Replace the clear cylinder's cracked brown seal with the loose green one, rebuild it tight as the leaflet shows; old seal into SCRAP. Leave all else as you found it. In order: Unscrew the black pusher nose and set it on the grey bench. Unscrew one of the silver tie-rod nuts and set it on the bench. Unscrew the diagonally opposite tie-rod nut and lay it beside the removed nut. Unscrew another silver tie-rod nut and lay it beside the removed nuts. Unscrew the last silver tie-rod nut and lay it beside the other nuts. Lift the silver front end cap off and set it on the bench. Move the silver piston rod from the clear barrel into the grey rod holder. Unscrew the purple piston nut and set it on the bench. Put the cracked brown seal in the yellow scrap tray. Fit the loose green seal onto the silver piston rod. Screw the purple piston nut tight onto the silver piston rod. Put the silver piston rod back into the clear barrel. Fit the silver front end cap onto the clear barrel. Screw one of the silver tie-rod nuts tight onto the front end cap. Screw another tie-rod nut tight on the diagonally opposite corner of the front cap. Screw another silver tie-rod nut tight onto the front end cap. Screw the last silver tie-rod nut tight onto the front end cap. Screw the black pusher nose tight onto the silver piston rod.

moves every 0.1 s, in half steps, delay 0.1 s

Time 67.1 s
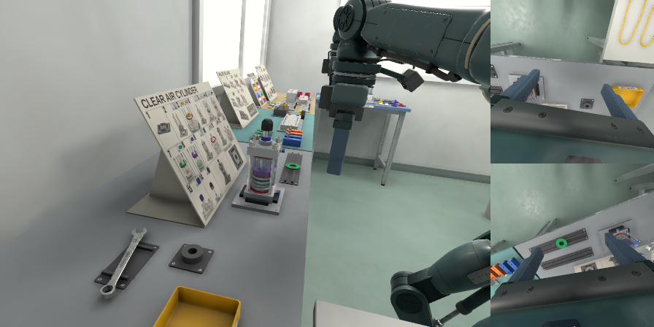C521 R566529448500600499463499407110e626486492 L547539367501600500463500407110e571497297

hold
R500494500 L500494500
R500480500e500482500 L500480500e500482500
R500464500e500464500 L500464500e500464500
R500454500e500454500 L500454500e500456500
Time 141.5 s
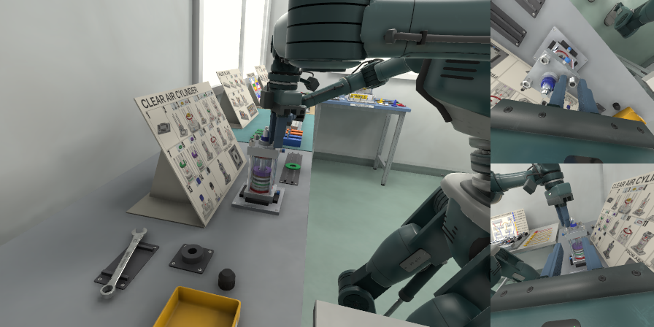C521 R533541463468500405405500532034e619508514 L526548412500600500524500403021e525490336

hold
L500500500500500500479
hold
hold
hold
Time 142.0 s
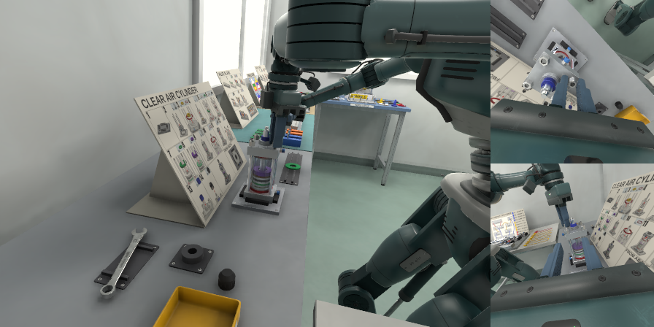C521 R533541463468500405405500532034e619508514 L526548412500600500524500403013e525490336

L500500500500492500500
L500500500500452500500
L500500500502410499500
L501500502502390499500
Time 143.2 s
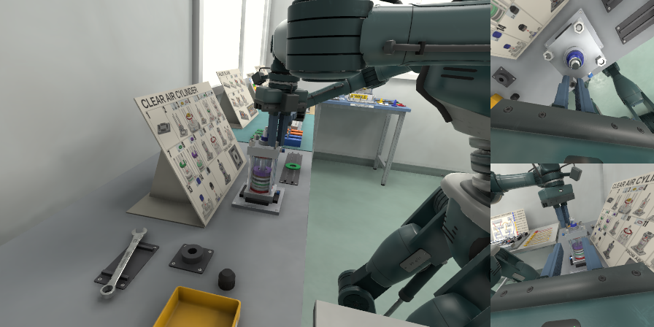C521 R533541463468500405405500532034e619508514 L526548412501600500573500568012e525493337

L498500501501386502500
L498500501501386502500
L498500501501386502500
L498500501501386502500
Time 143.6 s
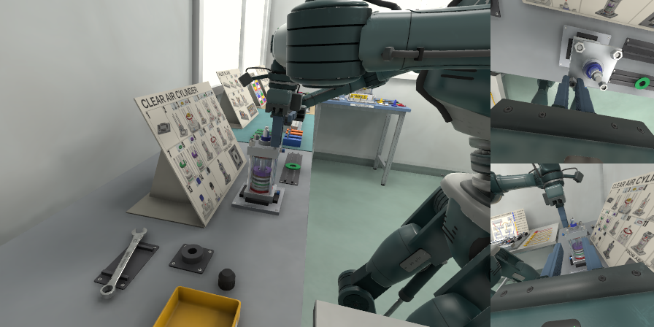C521 R533541463468500405405500532034e619508514 L526548412501600500506500600012e525495337

L498500501501386502500
L498500501501386502500
L500500500501394502500
L500496500501436502500
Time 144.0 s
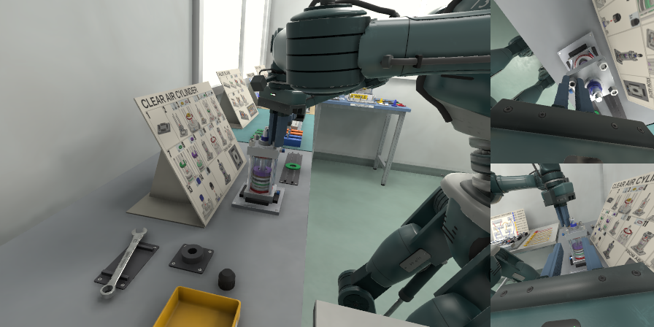C521 R533541463468500405405500532034e619508514 L526548412500600500422500562012e526497337

L500496500500478500500
hold
L500500500
hold
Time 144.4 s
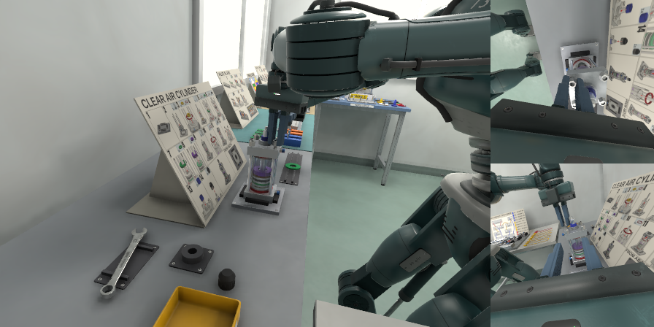C521 R533541463468500405405500532034e619508514 L526547412500600500416500554012e526497337

hold
L500490500502504499500
L500482496502512499500
L495482469500540500500
L488484440498570501500
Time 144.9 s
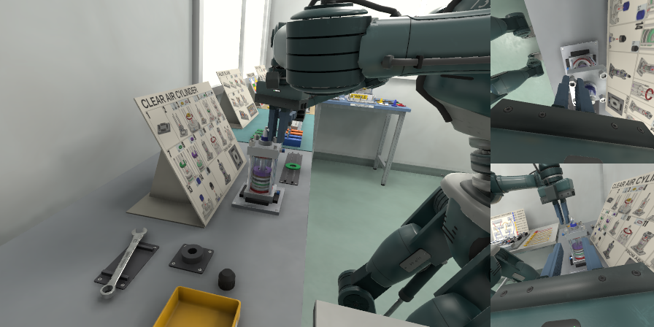C521 R533541463468500405405500532034e619508514 L525544409500600500425500566012e525495334

L485492417498588501500
L484502407499598498500
L484520411499604498500
L486536423497604499500
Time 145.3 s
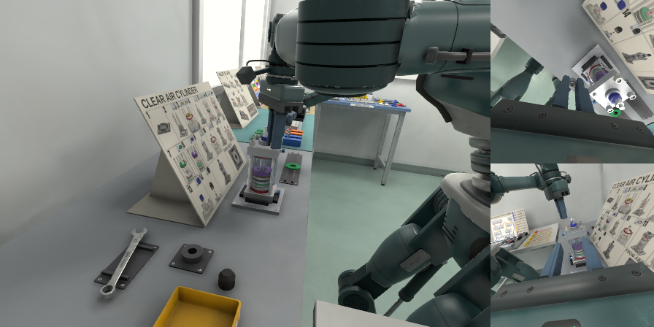C521 R533541463468500405405500532034e619508514 L521545391500600501488499599012e526494315

L491558441498604501500
L495574457498604501500
L498590471498604501500
L499600482500604500500
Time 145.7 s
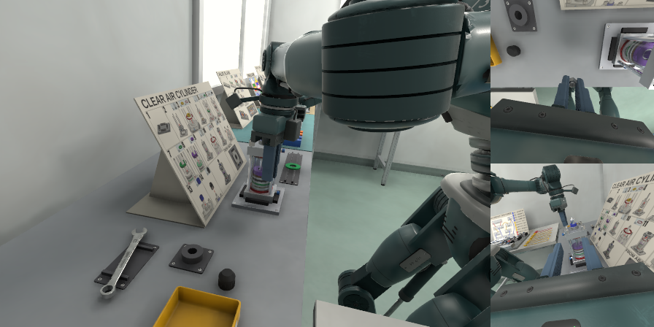C521 R533541463468500405405500532034e619508514 L520564380500600500570500572012e529500306

L499606485500604500500
L498602488498598501500
L501582493500572500500
L501560497500542500500
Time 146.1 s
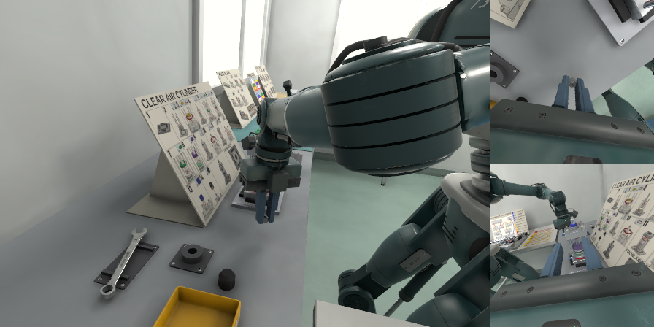C521 R533541463468500405405500532034e619508514 L520584378500600500598500518012e531508306

L500538500500520500500
L498520501
hold
hold
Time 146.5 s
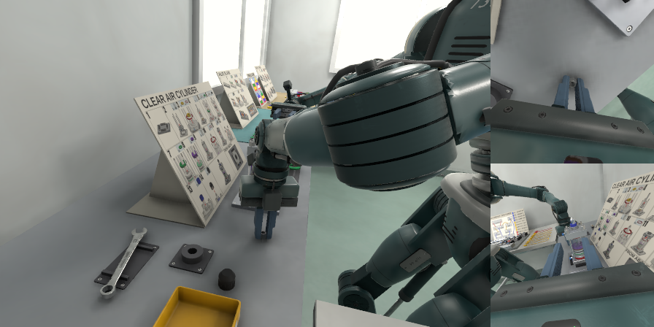C521 R533541463468500405405500532034e619508514 L520588378500600500599500512012e531510307

L500502500500500500510
L500502500500500500509
hold
hold
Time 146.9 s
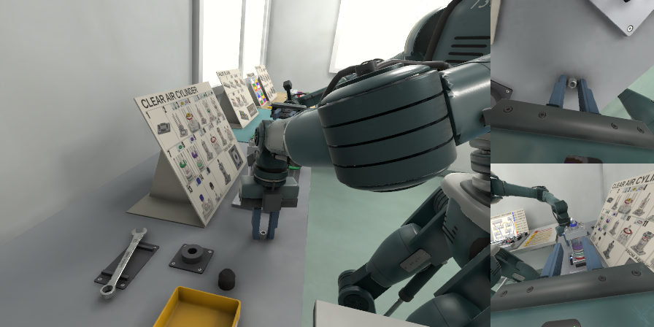C521 R533541463468500405405500532034e619508514 L520588378500600500599500512022e531510307

L500494500e497492499
L500472500500508500500e494478497
L501446502500518500500
L502414504500536500500
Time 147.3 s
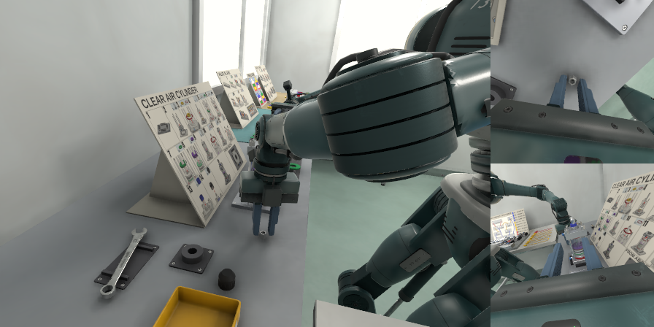C521 R533541463468500405405500532034e619508514 L520580378500600500600500502021e530506306

L501392506500554500500
L499384512498568501500
L501382518498580501500
L501384527499590498500
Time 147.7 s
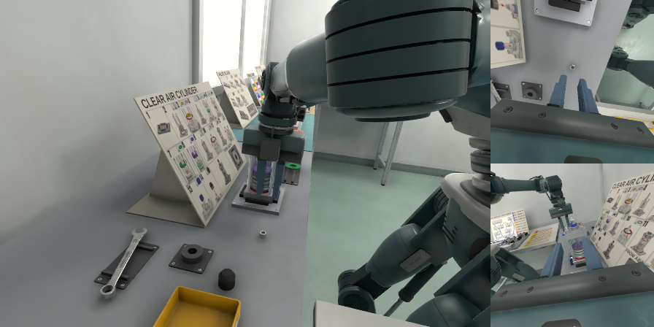C521 R533541463468500405405500532034e619508514 L520557380499600500590501456021e528493305

L498394538499594498500
L493412558497596499500
L492432582497600499500
L489460601498596501500
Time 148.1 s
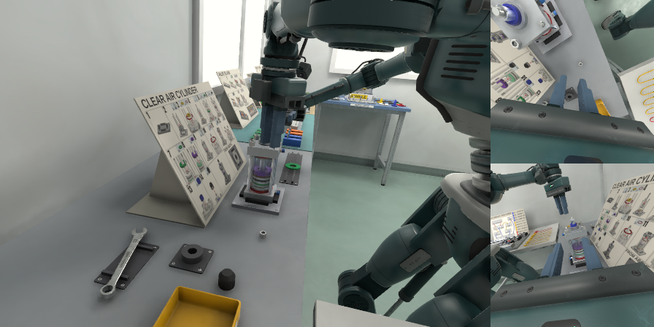C521 R533541463468500405405500532034e619508514 L519537393500600500537500407021e525483318

L487482614500592500500
L487494619500590500500
L486502617500586500500
L487520602499584503500
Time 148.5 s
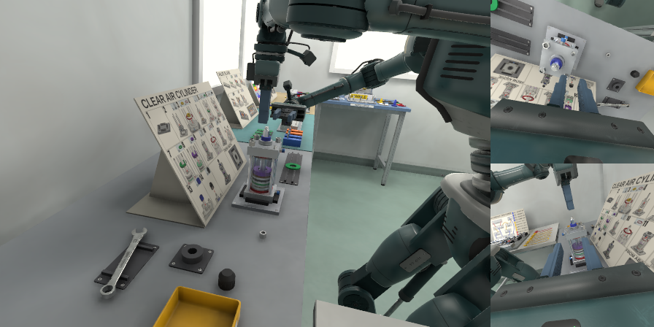C521 R533541463468500405405500532034e619508514 L516534418501600500470500405021e526482344

L490536578501580502500
L493538542501558502500
L496534514501532502500
L497520499501514502500
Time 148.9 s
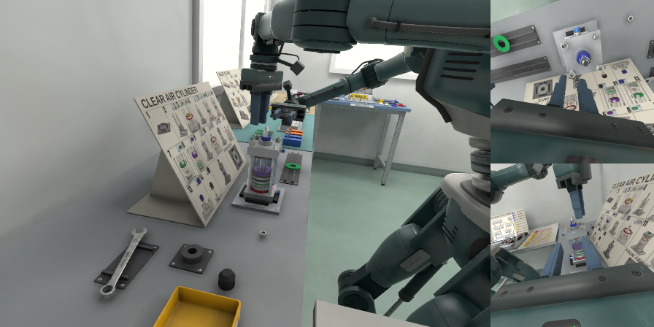C521 R533541463468500405405500532034e619508514 L515542429500600500432500427021e529486355

L499508498
hold
hold
L500518500500498500500
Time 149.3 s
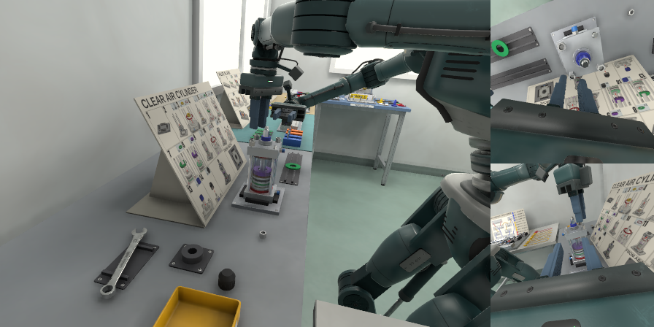C521 R533541463468500405405500532034e619508514 L515543429500600500431500428021e529486355

L500534500
L500534500
L500524500
L500512500
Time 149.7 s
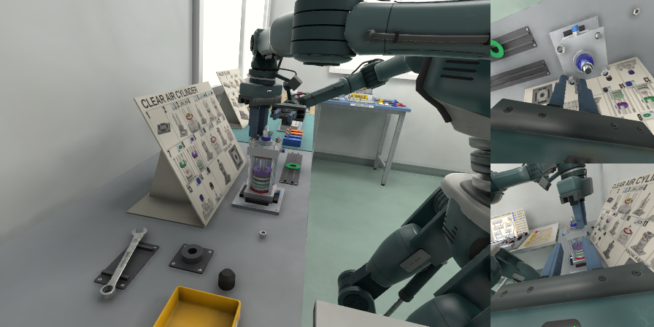C521 R533541463468500405405500532034e619508514 L515549429500600500431500428021e529490355

hold
hold
L500500500500500500479
hold
hold
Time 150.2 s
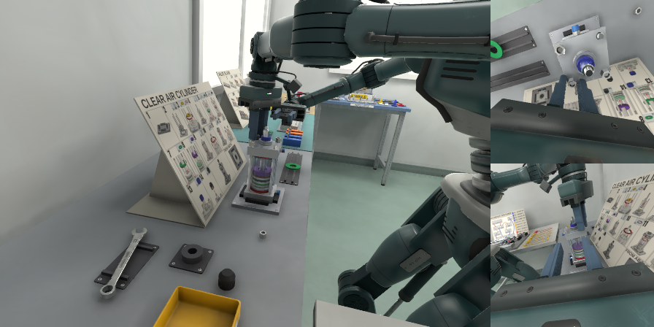C521 R533541463468500405405500532034e619508514 L515550429500600500431500428016e529490355

hold
hold
hold
L500500500500454500500
L500500500502408499500
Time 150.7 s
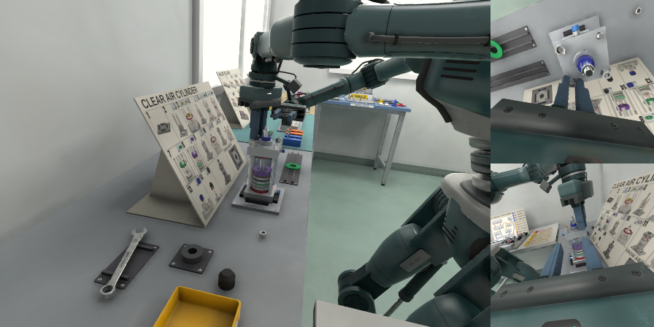C521 R533541463468500405405500532034e619508514 L515550429500600500434500425012e529490355

L500500500502392499500
L500500500502392499500
L500500500502390499500
L500500500503392501500
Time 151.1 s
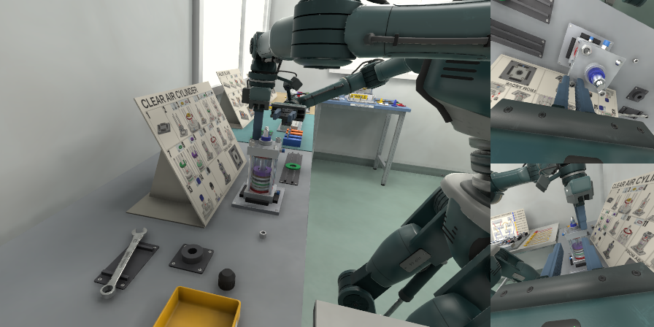C521 R533541463468500405405500532034e619508514 L515550429500600500521500402012e529490355

L500500500501392502500
L500500500501392502500
L500500500503392501500
L500500500503392501500
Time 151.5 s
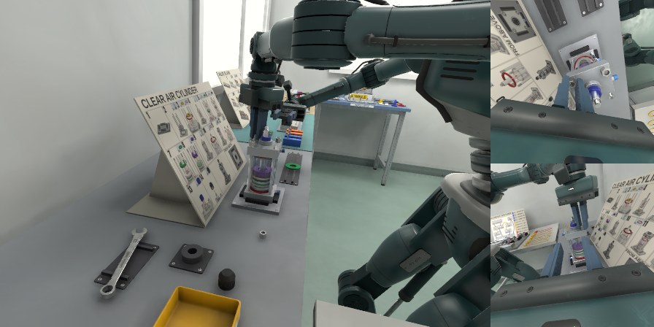C521 R533541463468500405405500532034e619508514 L515550429500600500580500440012e529490355

L500500500503392501500
L500500500503392501500
L500500500503392501500
L500500500500392500500
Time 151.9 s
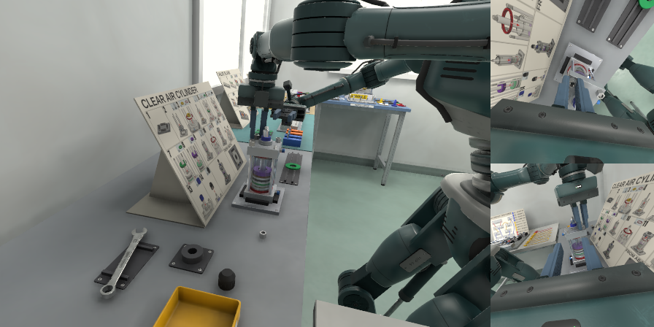C521 R533541463468500405405500532034e619508514 L515549429500600500596500529012e529491355

L500500500500392500500
L500500500503392501500
L500500500503392501500
L500500500501390502500
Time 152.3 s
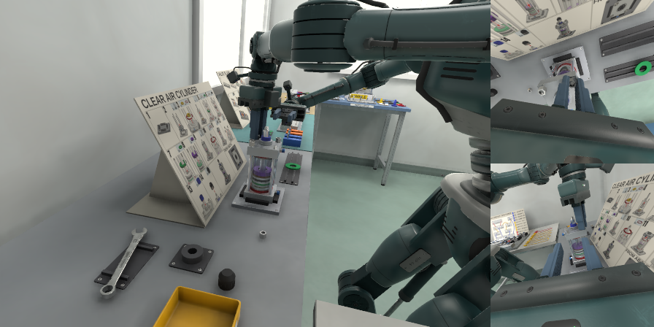C521 R533541463468500405405500532034e619508514 L515549429500600500553500585012e529491355

L500500500500392500500
L500500500502392499500
L500500500503390501500
L500500500501392502500
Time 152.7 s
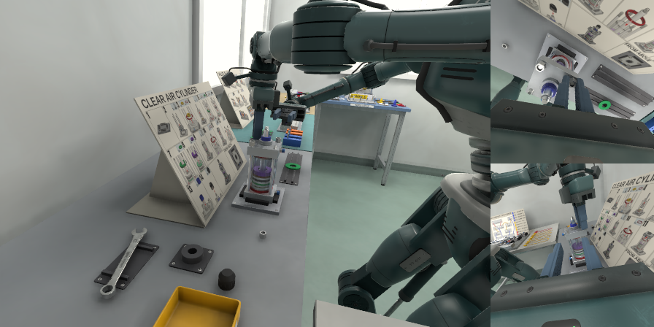C521 R533541463468500405405500532034e619508514 L515549429500600500473500596012e529492355

L500500500500392500500
L500500500502392499500
L500500500503392501500
L500500500503398501510
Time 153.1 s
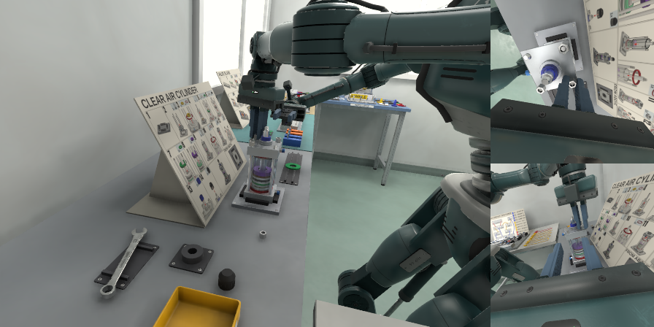C521 R533541463468500405405500532034e619508514 L515549429500600500411500546012e529493355

L500500500500438500509
L500500500500480500500
hold
L500500500500508500500
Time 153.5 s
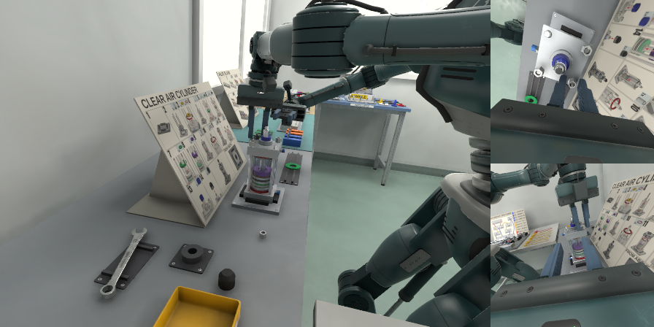C521 R533541463468500405405500532034e619508514 L515549429500600500400500509021e530493355

L500500500500548500500
L500500500500592500500
L500500500500610500500
L500500500498612501500
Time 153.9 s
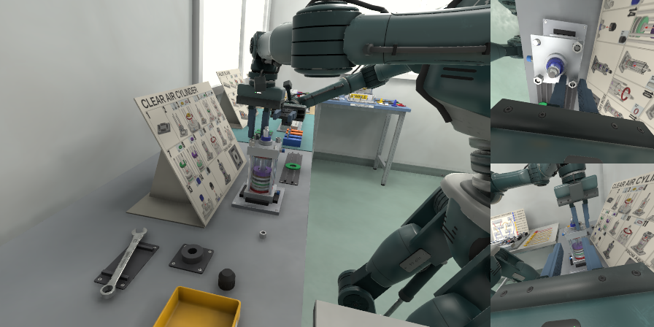C521 R533541463468500405405500532034e619508514 L515549429500600500415500553021e529492355

L500500500498614501500
L501500502497614499500
L500500500497614499500
L500500500500614500500
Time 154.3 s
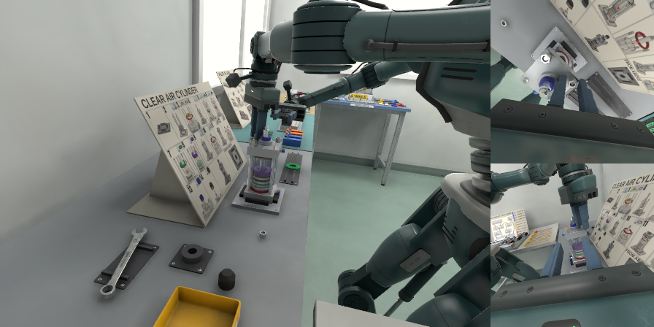C521 R533541463468500405405500532034e619508514 L516549429500600500486500599021e529491355

L500498500500614500500
L498498501497614499500
L498500501497614499500
L500502500500614500500
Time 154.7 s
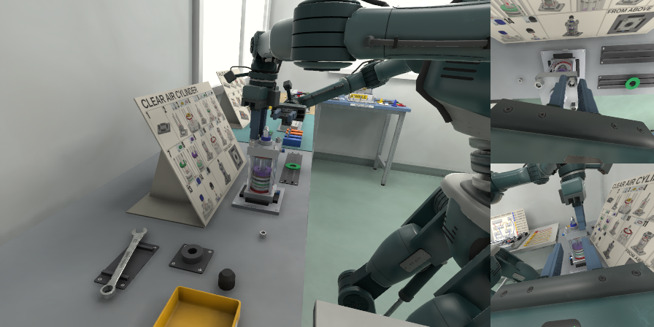C521 R533541463468500405405500532034e619508514 L515549429500600499575500567021e530490356

L502500499500614500500
L500500500499614498500
L500500500497614499500
L500500500498614501500
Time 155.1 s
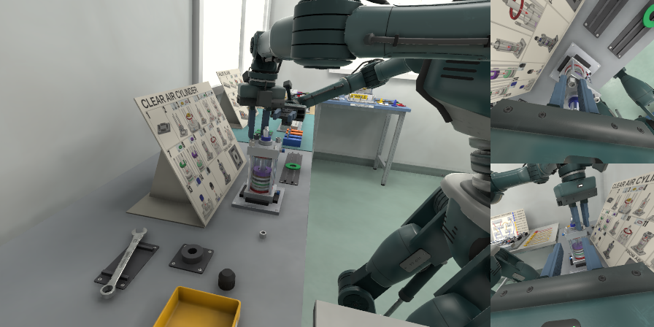C521 R533541463468500405405500532034e619508514 L515549429500600500600500497021e529490355

L500500500500614500500
L500500500499614498500
L500500500497614499500
L500500500498614501500
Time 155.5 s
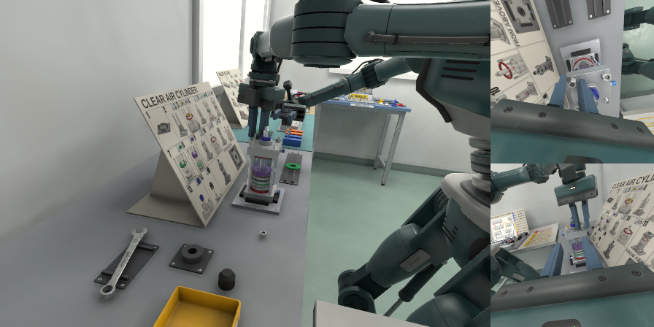C521 R533541463468500405405500532034e619508514 L515549429500600500561500421021e529489355

L500500500500614500500
L500500500499614498500
L500500500497612499500
L500500500498606501479
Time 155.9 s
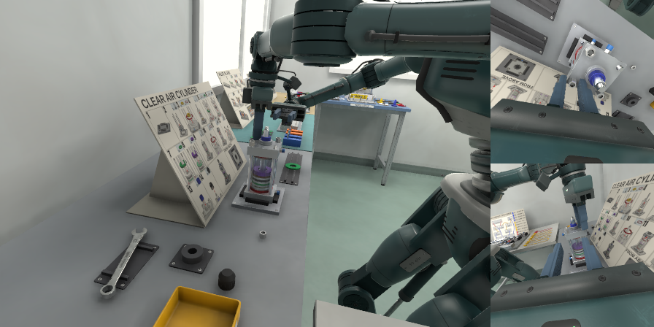C521 R533541463468500405405500532034e619508514 L515549429500600500479500402021e529489355

L500500500500566500500
L500500500500522500500
hold
L500500500500492500500
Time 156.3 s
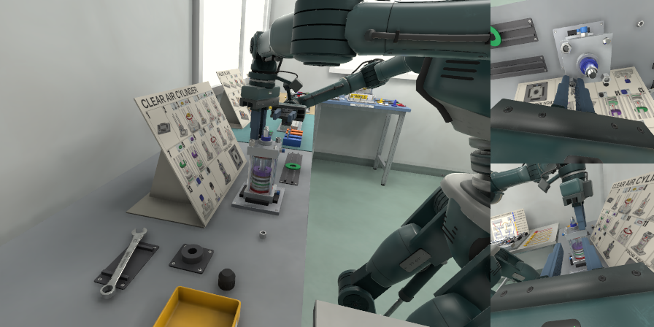C521 R533541463468500405405500532034e619508514 L515549429500600500443500418012e529489355

L500500500500452500500
L500500500500408500500
L500500500502388499500
L500500500503386501500
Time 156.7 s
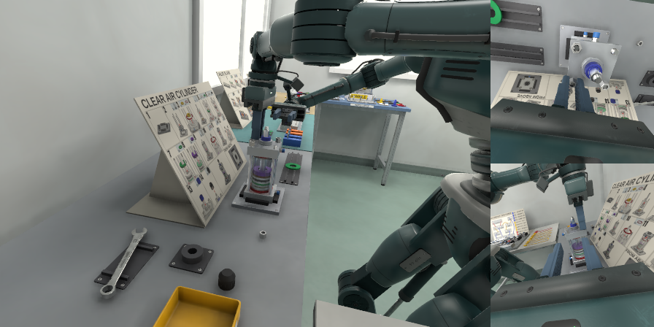C521 R533541463468500405405500532034e619508514 L515549429500600500486500401012e529489355

L500500500501386502500
L500500500502386499500
L500500500503388501500
L500500500503386501500
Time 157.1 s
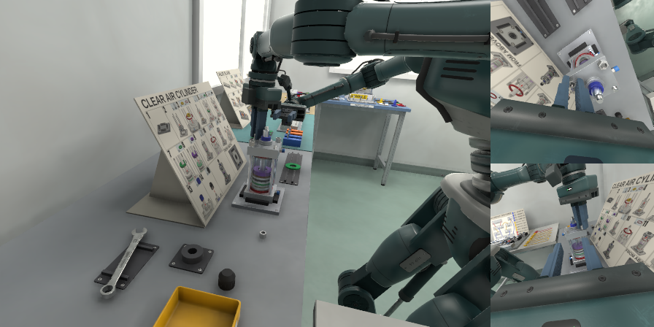C521 R533541463468500405405500532034e619508514 L515549429500600500567500425012e529489355

L500500500503384501500
L500500500503386501500
L500500500503386501500
L500500500500386500500
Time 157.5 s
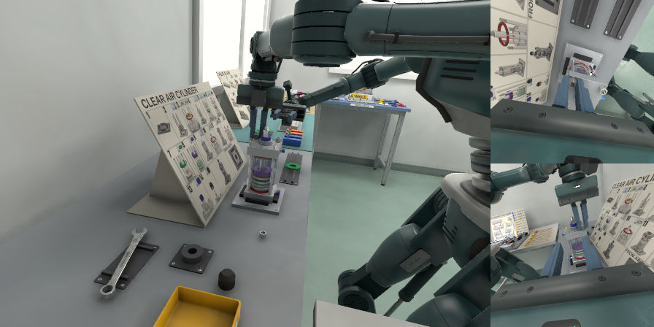C521 R533541463468500405405500532034e619508514 L515549429500600500600500503012e529489355

L500500500500386500500
L500500500503386501500
L500500500503386501500
L500500500501386502500
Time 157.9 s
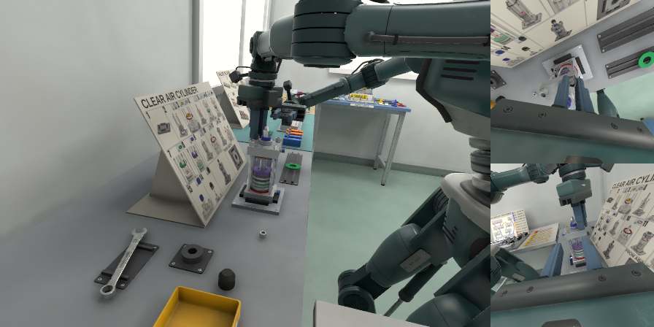C521 R533541463468500405405500532034e619508514 L515549429500600500562500579012e529490355

L500500500500386500500
L500500500500386500500
L500500500501386502500e501512502
L500500500503386501500
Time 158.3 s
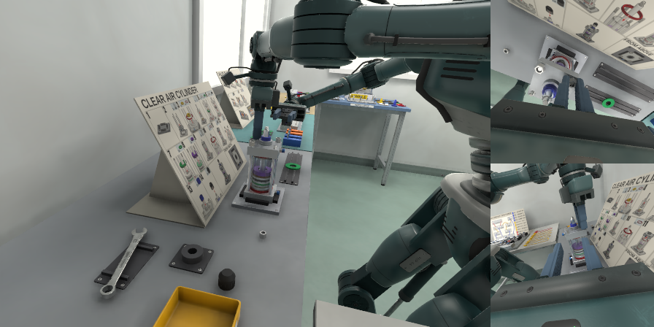C521 R533541463468500405405500532034e619508514 L515549429500600500480500598012e529491355

L500500500503386501500
L500500500503386501500
L500500500502386499500
L500500500502394499500
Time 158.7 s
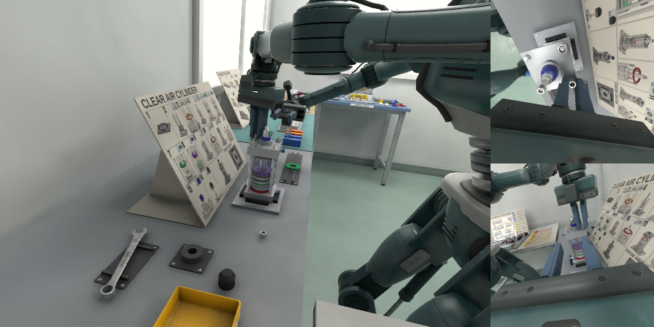C521 R533541463468500405405500532034e619508514 L515549429500600500412500547012e529492355

L500500500500434500500
L500500500500478500500
hold
hold
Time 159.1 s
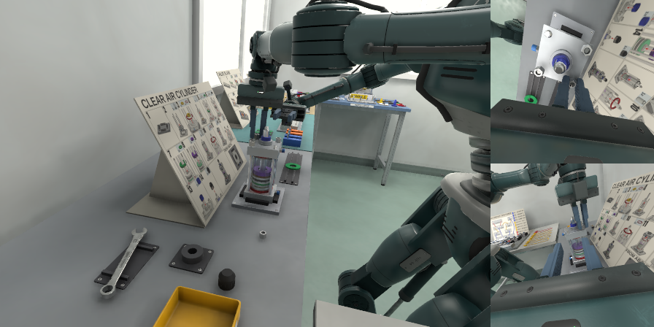C521 R533541463468500405405500532034e619508514 L515549429500600500400500509012e530492355

L500500500500500500510
L500500500500500500509
hold
hold
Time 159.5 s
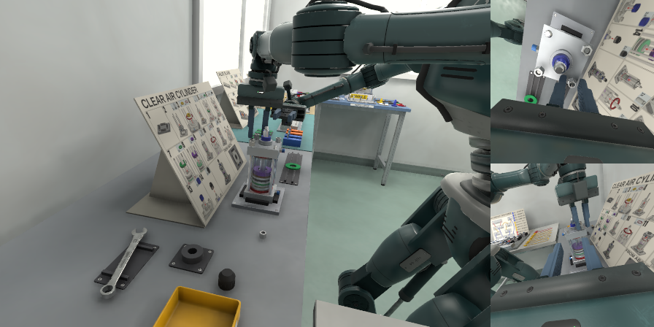C521 R533541463468500405405500532034e619508514 L515549429500600500400500509021e530492355

L500500500500526500500
L500500500500572500500
L500500500500604500500
L501500502498614501500
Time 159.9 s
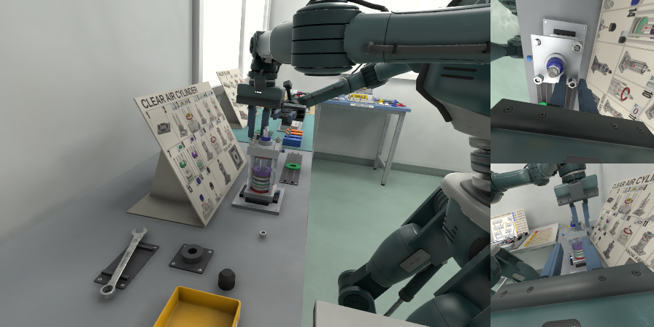C521 R533541463468500405405500532034e619508514 L515549429500600500415500553021e529492355

L501500502498614501500
L500500500500614500500
L499500498499614498500
L499498498497614499500
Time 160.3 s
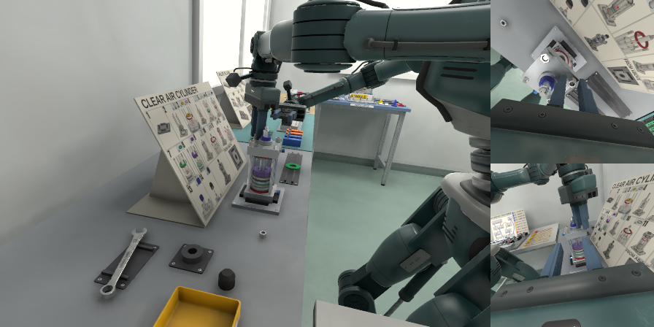C521 R533541463468500405405500532034e619508514 L516549429500600500486500599021e529491355

L500498500498614501500
L501500502498614501500
L500500500500614500500
L500500500499612498500
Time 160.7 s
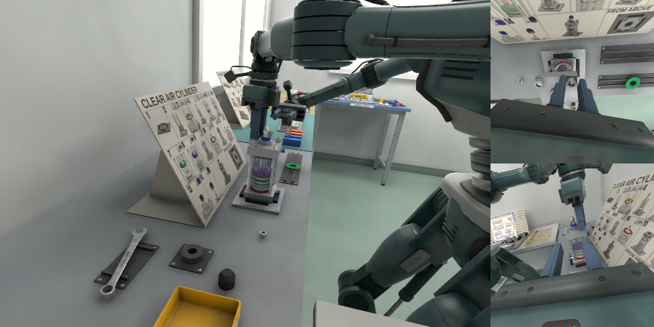C521 R533541463468500405405500532034e619508514 L516549429500600500567500574021e529490355

L500500500498612501500
L500500500498614501500
L500500500497614499500
L498500501499614498500
